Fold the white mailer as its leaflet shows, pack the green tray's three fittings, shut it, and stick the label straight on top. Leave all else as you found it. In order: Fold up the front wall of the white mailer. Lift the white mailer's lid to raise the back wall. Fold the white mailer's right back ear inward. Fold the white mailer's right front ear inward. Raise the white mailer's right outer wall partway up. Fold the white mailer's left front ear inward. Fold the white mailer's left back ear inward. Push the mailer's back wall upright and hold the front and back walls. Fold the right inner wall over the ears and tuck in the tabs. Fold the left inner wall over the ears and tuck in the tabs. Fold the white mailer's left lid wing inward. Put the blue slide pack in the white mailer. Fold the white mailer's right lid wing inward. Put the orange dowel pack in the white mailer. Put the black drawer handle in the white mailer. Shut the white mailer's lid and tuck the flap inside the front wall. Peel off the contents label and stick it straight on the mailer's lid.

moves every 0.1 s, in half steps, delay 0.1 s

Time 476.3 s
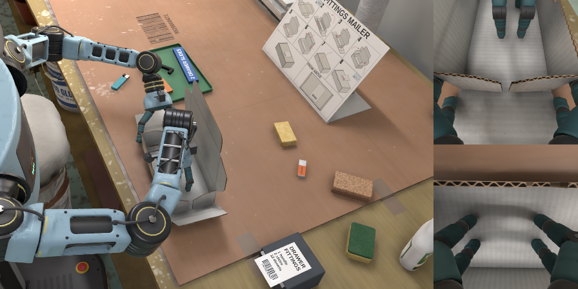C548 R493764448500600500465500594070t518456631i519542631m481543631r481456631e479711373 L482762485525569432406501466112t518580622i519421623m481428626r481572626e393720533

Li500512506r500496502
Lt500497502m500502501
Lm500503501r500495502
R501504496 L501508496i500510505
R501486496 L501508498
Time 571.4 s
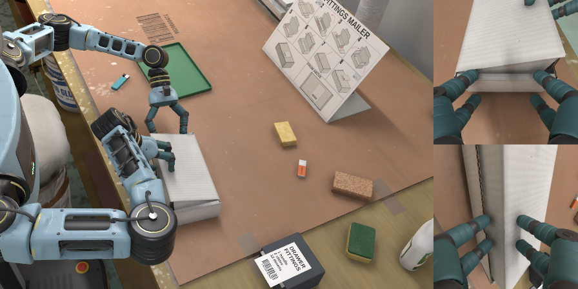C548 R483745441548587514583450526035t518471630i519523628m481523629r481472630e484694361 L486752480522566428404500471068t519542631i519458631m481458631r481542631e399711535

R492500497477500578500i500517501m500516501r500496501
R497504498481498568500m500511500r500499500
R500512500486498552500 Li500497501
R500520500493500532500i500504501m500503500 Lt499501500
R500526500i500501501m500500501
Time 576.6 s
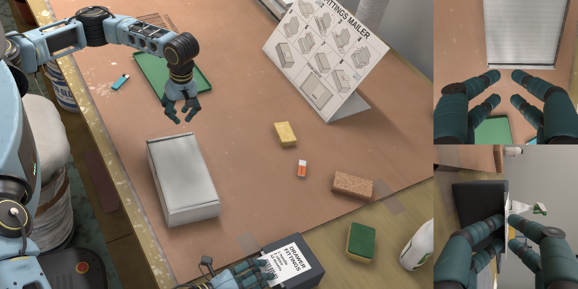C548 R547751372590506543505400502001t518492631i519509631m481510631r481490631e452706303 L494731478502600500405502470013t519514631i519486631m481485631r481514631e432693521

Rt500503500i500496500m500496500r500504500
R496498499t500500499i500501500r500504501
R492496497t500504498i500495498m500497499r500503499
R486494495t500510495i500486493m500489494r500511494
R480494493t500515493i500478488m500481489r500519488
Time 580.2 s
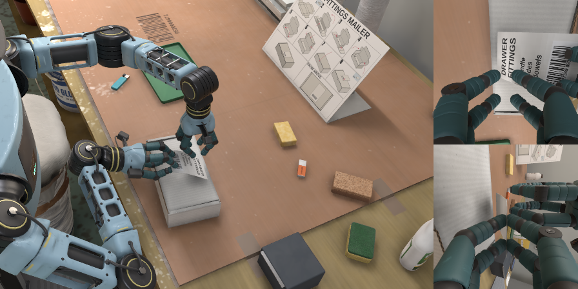C548 R489734437590534528533406510000t518496631i519507631m481506630r481495630e470729354 L505733450502600500405502470013t519514631i519486631m481485631r481514631e447693499

hold
hold
R498514499499498502500 L502508484498500513500t500498499i500502499m500503499r500499499
R496528499498496503500 L506518469492500527500t500493498i500509497m500510497r500491497
R492540497497496508500 L510530460489500537500t500498499i500502499m500503499r500498499
R489542494496498512500 L509536462489502537500t500494498i500509497m500509496r500491497
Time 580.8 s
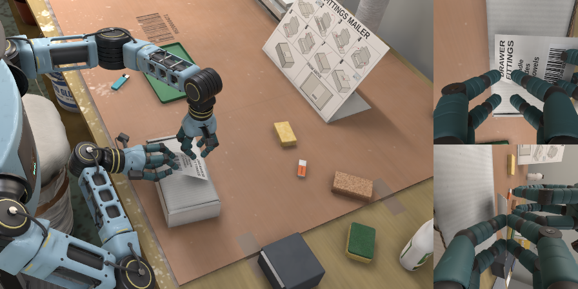C548 R489736437589535529533406511000t518496631i519507631m481506630r481495630e470730353 L505735449495600499405495470008t519512630i519488630m481488631r481512630e449693496

R486542495496500515500e493508492 L503544472492502527500t500500501i500500502m500499501r500500502
R485538496496500512500 L499548484494500515500t500498499i500503499m500504499r500497499
R487526498497500508500 L498544493t500493497i500510495m500511495r500490495
L498536499t500499500i500502500m500501500r500498500
L498530499t500496499i500508497m500507497r500492497
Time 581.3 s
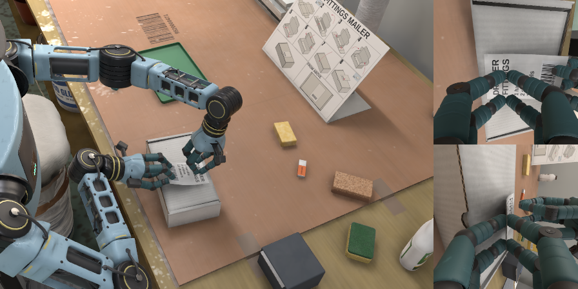C548 R487744436586543528541410514000t518496631i519507631m481506630r481495630e468732351 L507744443477597493407475471000t519508629i519494629m481494629r481507629e452696483

R499500502498500506500 L497528500t500501501i500500501m500499501r500500501
R503498502490500530500 L497520500t500503502i500496502m500496502r500504502
R509496504481500558500 Lt500502502r500503502
R512496504475500576500 Lt500501501
R514496505475500579500t500510495i500482490m500486493r500514492e512490544 Li500495502m500495503
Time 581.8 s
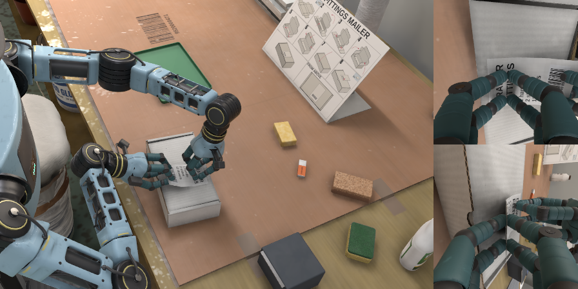C548 R487745437575561524558421520000t518496631i519507631m481506630r481495630e468732354 L507748443477597493407476471000t519510631i519494629m481494629r481510631e451698482

R508496503481498558500t500503499i500494498m500495498r500505498 Li500494503m500494503
Rt500499500i500501500m500501500r500499500 Li500493503m500493504
R499500502496500512500t500497500i500503500m500503500r500497500 Li500492504m500492504
Rt500495500i500505500m500505500r500495500 Li500491504m500491505
Rt500484499i500514499m500515500r500485500 Li500490504m500490505
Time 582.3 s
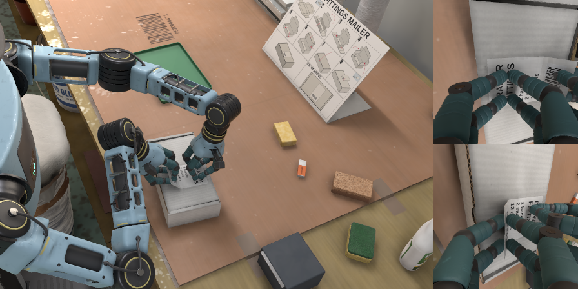C548 R488745437551584517580446527000t518494631i519509631m481508630r481493630e470731359 L507748443477597493407476471000t519510631i519494629m481494629r481510631e451698482

Rt500483499i500511500m500511501r500483500 L499508502500500500500
Rt500485499r500484500 Li500489504m500489505
Rt500490499r500489499 Li500488504m500487505
Rt500495500i500499500m500499500r500496500 Li500487505m500486505
Rt500505499i500491497m500492497r500509498 Li500486505m500484505
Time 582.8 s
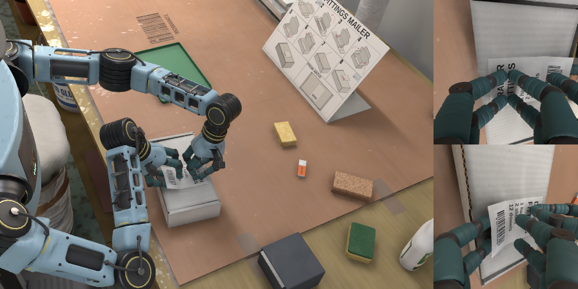C548 R489746437552584517580446526027t518477630i519520631m481519631r481477630e470731359 L507748443477597493407476472000t519510631i519495629m481496630r481510631e452698482

Rt500513497i500483494m500484494r500519495 Li500485505m500483505
Rt500517496i500478491m500479491r500524492 Li500484505m500483505
R496498499t500512496i500485493m500485493r500517493 Li500484505m500483505
R494496498t500493504i500514505m500514505r500488504 Lm500482505
R490496497t500488505i500520506m500519506r500485505 Li500484505
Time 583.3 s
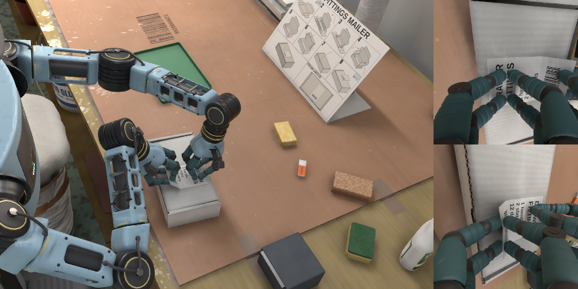C548 R488745437552584517580446527000t518490627i519504626m481504625r481492627e470731359 L506748443477597493407476472001t519510631i519493630m481494630r481510631e451698482

R487494498t500488504i500521506m500520506r500483505 Li500483505m500481505
R485494496t500496501i500508502m500508502r500488502 Lm500480505
R485494496i500501500m500501500r500490501 L499510502i500482505
R485494496t500501500i500497500r500491500 Li500481505m500479505
Lm500479505
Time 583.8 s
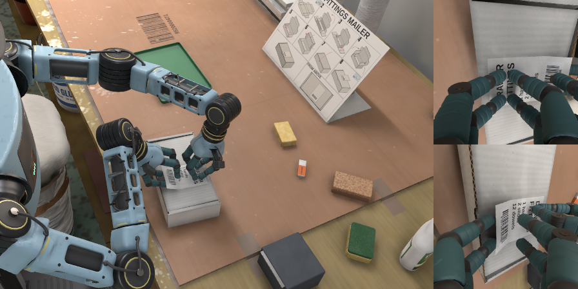C548 R487745437552584518579445527027t518479631i519522631m481521631r481480632e469731359 L506748443477597493407476472001t519510631i519493630m481493630r481510631e451698482

Rt500501500m500499500 Li500481505m500479505
Rr500496499 Li500481505m500479505
Rr500504499
R504502501r500506499
Ri500500499r500505499
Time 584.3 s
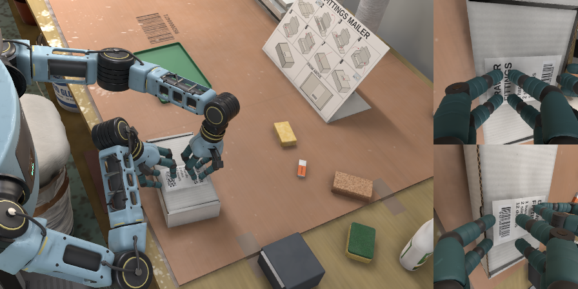C548 R485744436552584517580446527024t518480631i519520632m481520631r481474632e469731359 L506747442477597493407476472004t519510631i519489631m481489631r481510631e451698482

Lm500482505
R504502501r500502500
R506502502 Li500484505
Lm500483505
R503500502
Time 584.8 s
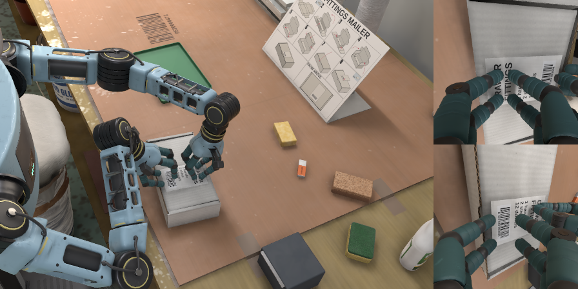C548 R486745436552584517580446527024t518480631i519520631m481520631r481480631e469731359 L506747442477597493407476472004t519510631i519490631m481490631r481510631e451698482

Li500484504
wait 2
R485492496t500497500i500503500m500503500r500497500
R467480490t500494500i500506500m500505500r500494500e508490503 L502514504502500497500
R439464484t500487500i500513501m500513500r500487500e543436500 L499514502507500478500e492502544
R421448478i500511500e572380501 L494514501514498458500
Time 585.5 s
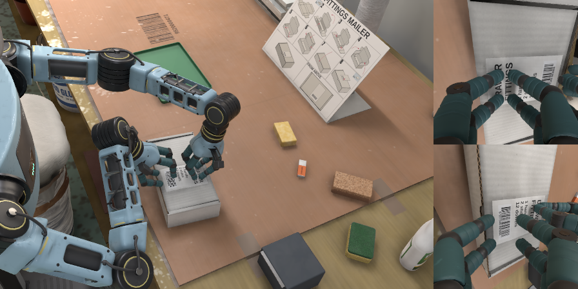C548 R484743436552584517580446527029t518477631i519522631m481522631r481478631e470731359 L506747442477597493407476472003t519510631i519490631m481490631r481510631e452698482

R418430476499502502500e579338512 L490514500515500451500
R426420475498504503500i500504500e563334520 L490514500513500457500
R442422477496504505500e539360522 L492512501508500473500m500483505
R458436483496504505500e521394518 L496508502i500488504m500485504
R474460491e508438516 L500494503i500491503
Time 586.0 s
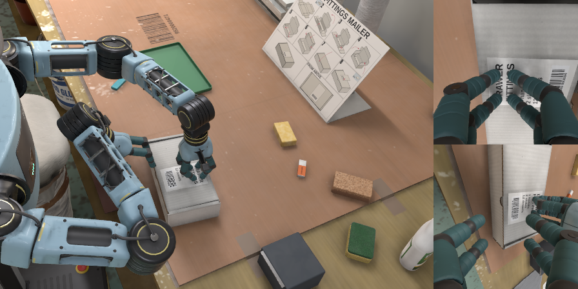C548 R468729431552584517580445526050t518467631i519533631m481533631r481467631e483703362 L505748442506600502405506471009t519510631i519485632m481487632r481510631e448698495

Re503470510 L499478502i500495502m500489503
L481470496498500503500i500498501m500494502
L460468487498500503500i500507498m500506498
L449486484499500504500i500511497m500513496
L454504488i500511497m500513496
